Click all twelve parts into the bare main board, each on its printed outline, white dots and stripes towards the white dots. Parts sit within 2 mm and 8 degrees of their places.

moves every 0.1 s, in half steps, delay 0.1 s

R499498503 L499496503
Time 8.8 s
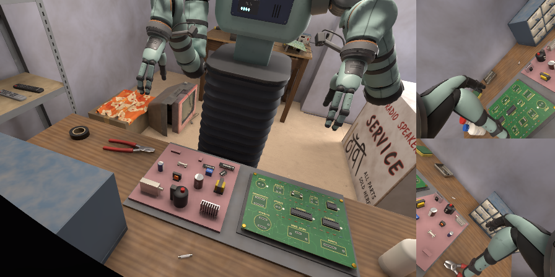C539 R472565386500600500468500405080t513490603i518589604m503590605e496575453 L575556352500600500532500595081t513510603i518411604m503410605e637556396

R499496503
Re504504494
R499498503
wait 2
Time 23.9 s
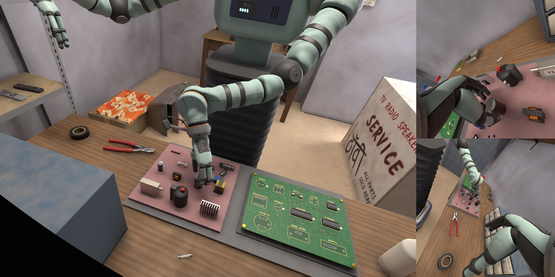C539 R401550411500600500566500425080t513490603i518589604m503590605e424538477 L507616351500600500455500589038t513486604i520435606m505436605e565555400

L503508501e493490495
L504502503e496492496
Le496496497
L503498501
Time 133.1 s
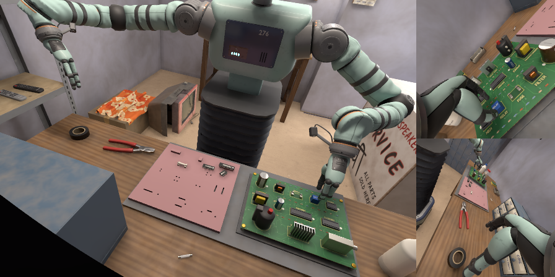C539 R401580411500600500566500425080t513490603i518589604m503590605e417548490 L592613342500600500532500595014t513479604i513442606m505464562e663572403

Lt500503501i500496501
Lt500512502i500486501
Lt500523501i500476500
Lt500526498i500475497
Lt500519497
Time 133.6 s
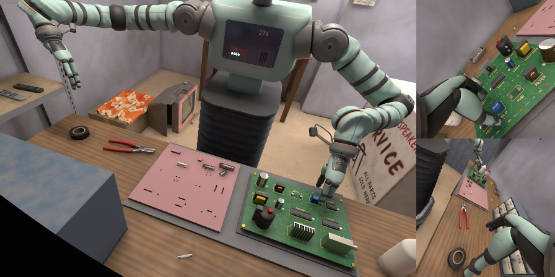C539 R401580411500600500566500425080t513490603i518589604m503590605e417548490 L592613342500600500532500595041t513496606i512422607m505463562e663572403

hold
hold
hold
L497496504t500498501i500503501
L487494506t500493501i500508496
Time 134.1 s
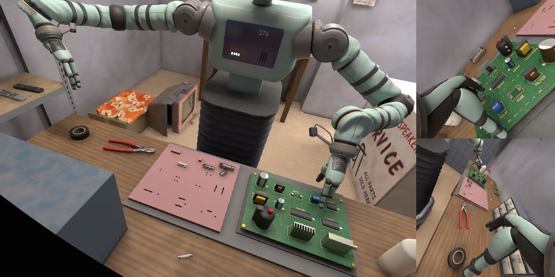C539 R401580411500600500566500425080t513490603i518589604m503590605e417548490 L592613342500600500532500595058t512510603i512415605m505463562e663573403

L466490512t500490498i500511491
L445488520t500489493i500510487
L419490531500498500500i501509489
L399494539i501510494
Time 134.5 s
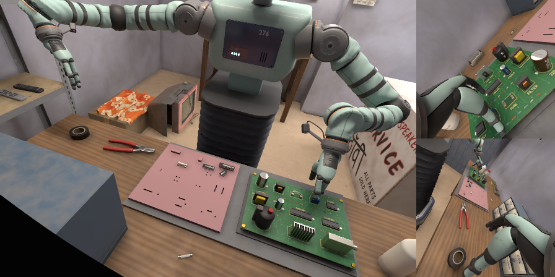C539 R401580411500600500566500425080t513490603i518589604m503590605e417548490 L582611346500600500531500595037t515496603i513429595m505463562e655579397

L385496544t495503492i501510498
L377496545500500500500i501505499
L376496546500498500500t499500488i501505500
L378496547t500493492i500503500
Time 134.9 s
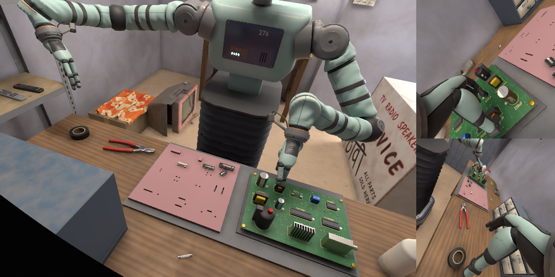C539 R401580411500600500566500425080t513490603i518589604m503590605e417548490 L560611354500600500530500595029t513493598i514439591m505463562e637590390

L380498546t501489495
L382502545t501490498e372524503
L394508542t500496499e391512505
L409514537501498502500t500498500e411502506
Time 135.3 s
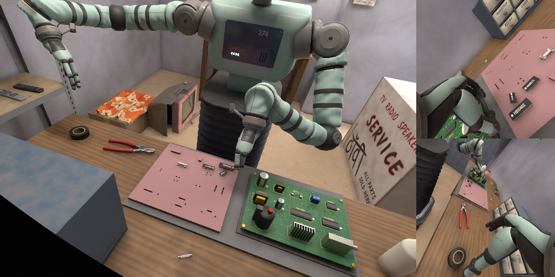C539 R401580411500600500566500425080t513490603i518589604m503590605e417548490 L529612364501600500529500596018t514483591i514442591m505463562e601600390

L433520527t500498500
L459524516t500499500i500502500
L482524509t500495498i501506498m500500498
L495518503t500499500i500501500m500500499
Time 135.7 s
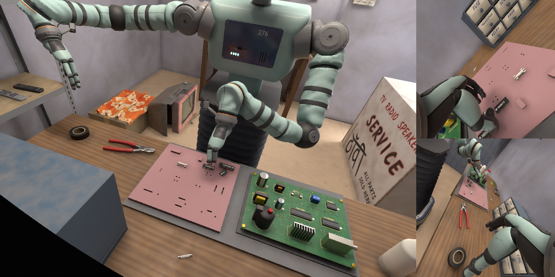C539 R401580411500600500566500425080t513490603i518589604m503590605e417548490 L516617369501600500528500596015t514481591i514443591m505463562e593599391

L501512502i500498500m500500501
L503504501m500500501
L503500501
hold
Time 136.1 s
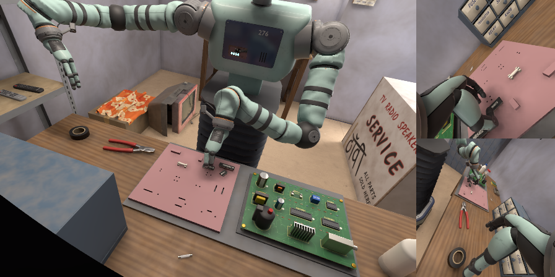C539 R401580411500600500566500425080t513490603i518589604m503590605e417548490 L515620370500600500529500596014t514480591i514442591m505464562e593599390

Lt501500500
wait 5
L503500501
L504504500
L504510500498500501500
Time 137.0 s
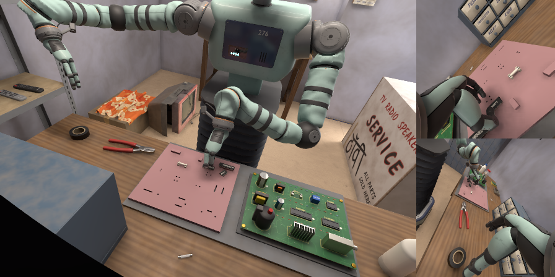C539 R401580411500600500566500425080t513490603i518589604m503590605e417548490 L516620369500600500529500596014t514480591i514442591m505463562e594599390

L502514499
L502516499
L503516501
L503512501
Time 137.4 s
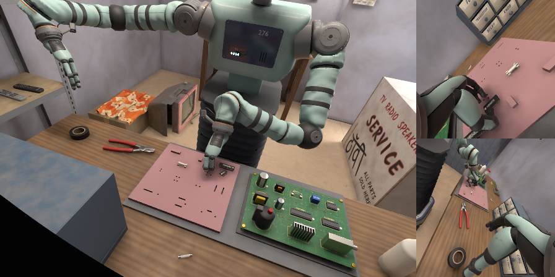C539 R401580411500600500566500425080t513490603i518589604m503590605e417548490 L516624369500600500529500596014t514480591i514442591m505463562e596599390

L503504501
L503500501500500500500e499496494
Le498496492
hold
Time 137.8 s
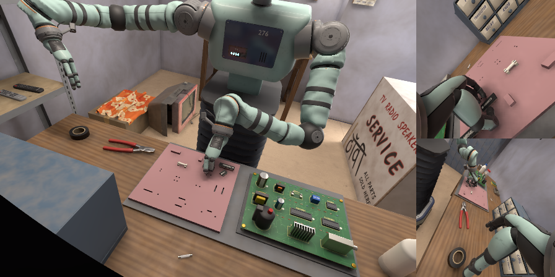C539 R401580411500600500566500425080t513490603i518589604m503590605e417548490 L516625369500600500529500596014t514480591i514442591m505463562e596599389

hold
Lt500497500i500502501
Lt500495500i500504501
Li500505500
Lt500497500i500505500
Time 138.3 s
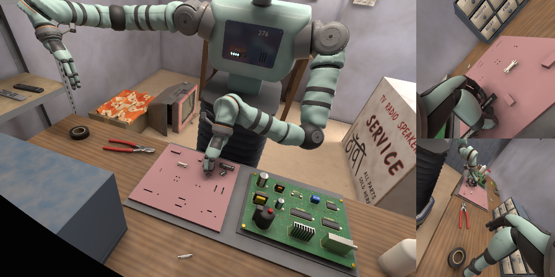C539 R401580411500600500566500425080t513490603i518589604m503590605e417548490 L516625369500600500529500596010t514476591i514445592m505464562e596599389

Lt500498500i501505500
Lt500498500i501505500
Lt500498500i501505500
Lt500502499i500501499
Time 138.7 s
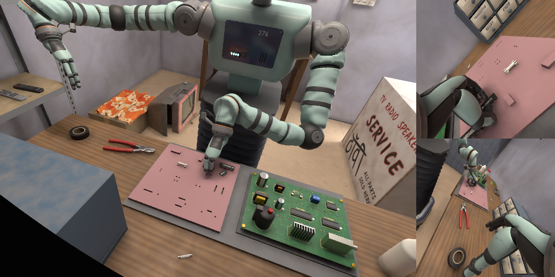C539 R401580411500600500566500425080t513490603i518589604m503590605e417548490 L516625369500600500529500596005t514474591i515450592m505464562e596599389

Lt500499498i500503498m500500499
Lt500497498m500500497
Lt501496499i501503499
L501494502i501504498m500500497
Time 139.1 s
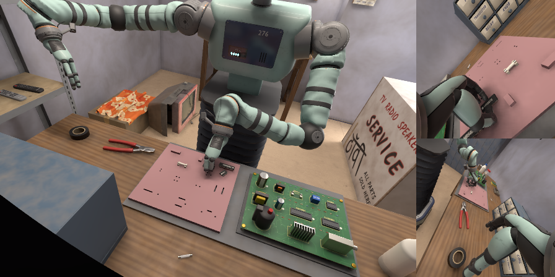C539 R401580411500600500566500425080t513490603i518589604m503590605e417548490 L516625369500600500529500596005t514475590i515451592m505463560e596599389

L501488502t501496498m500500497
L503474501t500495498
L506462499m500500497
L517450494
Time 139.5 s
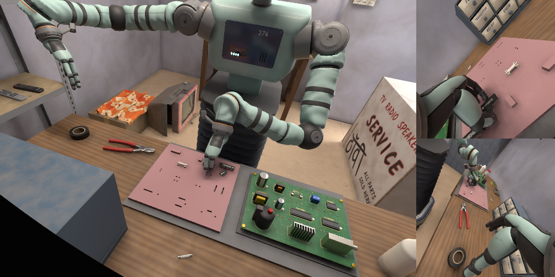C539 R401580411500600500566500425080t513490603i518589604m503590605e417548490 L516622369500600500529500596005t515475591i516451592m505463557e595599390

L530444485e508498498
L555448471m500499499e530494489
L580456458e557492485
L598470446500502500500e584486480
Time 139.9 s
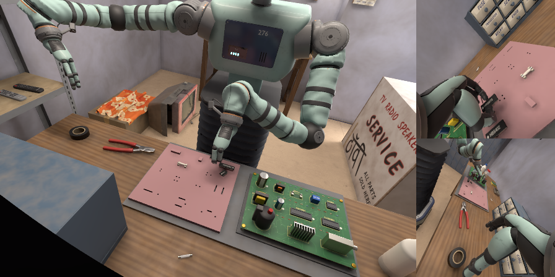C539 R401580411500600500566500425080t513490603i518589604m503590605e417548490 L522612365500600500529500596005t514475591i516451592m505463555e598599389

L610482438e607474478
L616492438e617464484
L616496438499500498500
L615498436499502498500
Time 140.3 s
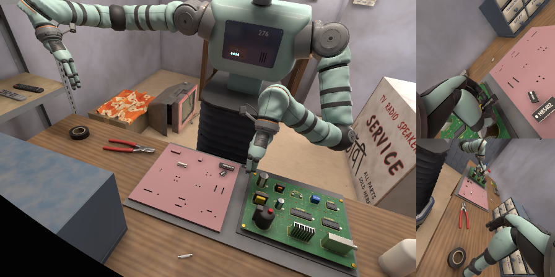C539 R401580411500600500566500425080t513490603i518589604m503590605e417548490 L549608351499600500530500595006t514475591i516451592m505462555e627591386

L615498436
L616502438
L615506436
L608514439
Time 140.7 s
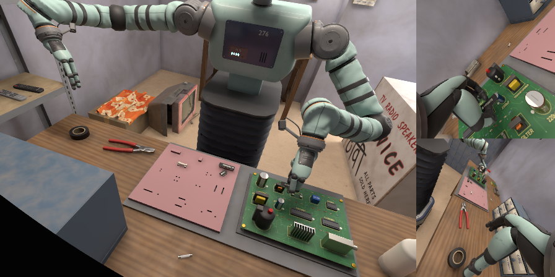C539 R401580411500600500566500425080t513490603i518589604m503590605e417548490 L571608338500600500531500595006t514475591i516451592m505462555e645583389

L600524446500502500500
L581530457
L558532469
L534528483
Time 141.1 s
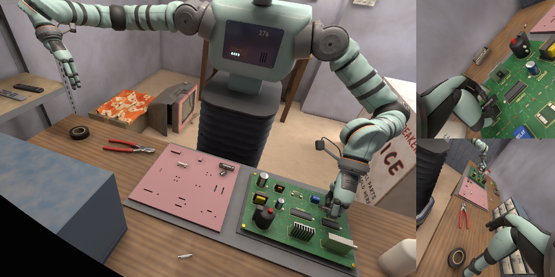C539 R401580411500600500566500425080t513490603i518589604m503590605e417548490 L593615326500600500532500595006t514475591i516451592m505462555e658575396

L517522494
L506514499
L500506500
hold
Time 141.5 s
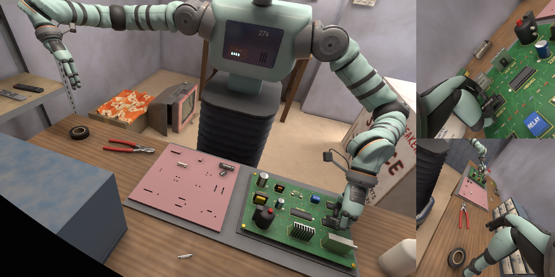C539 R401580411500600500566500425080t513490603i518589604m503590605e417548490 L597619324500600500532500595006t514475591i516451592m505462555e658577398

L501498502
hold
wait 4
L500498500501500502500
L500500500502498504500
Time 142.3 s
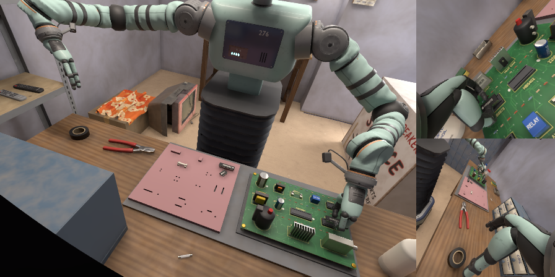C539 R401580411500600500566500425080t513490603i518589604m503590605e417548490 L596620324500600500532500595006t514475591i516451592m505462555e657577398

L500504500503496505500
L500506500504496504500
L501506502504498503500
L501506502
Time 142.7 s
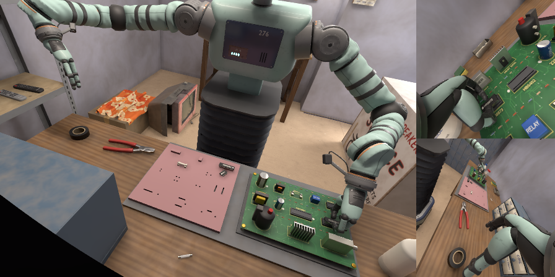C539 R401580411500600500566500425080t513490603i518589604m503590605e417548490 L596621324497600503529498596006t514475591i516451592m505462555e657577398

L503504501
L503502501
hold
hold
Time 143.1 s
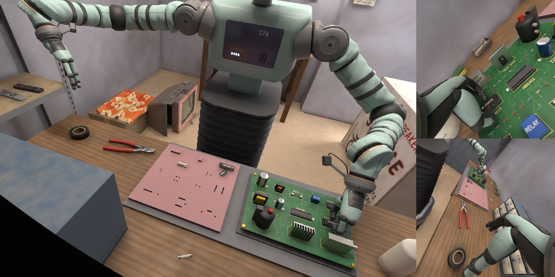C539 R401580411500600500566500425080t513490603i518589604m503590605e417548490 L596622323497600503529498596006t514475591i516451592m505462555e657578398

hold
Lt501498499i500502499
Lt500501500i500501500
Li500499500
Lt500502500i500498500
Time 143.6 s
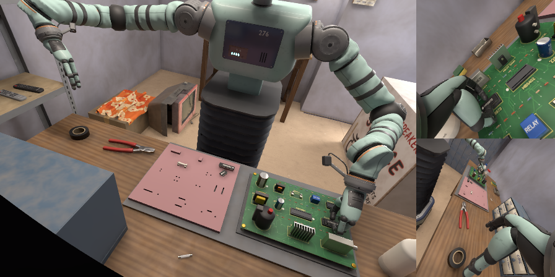C539 R401580411500600500566500425080t513490603i518589604m503590605e417548490 L596622323497600503529498596006t515475591i515451592m505462555e657578398

Lt499503500i499494500m500500501
Lt499505500i499492500m500501504
Lt500503500m500500505
Lt500501500m500500505
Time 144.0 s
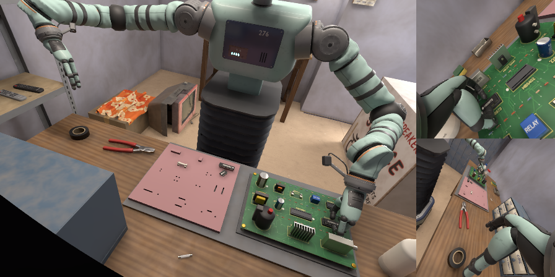C539 R401580411500600500566500425080t513490603i518589604m503590605e417548490 L596622323497600503529498596012t514479591i515445592m505463556e657578398

Lm500500504
hold
L501496502
L501492502
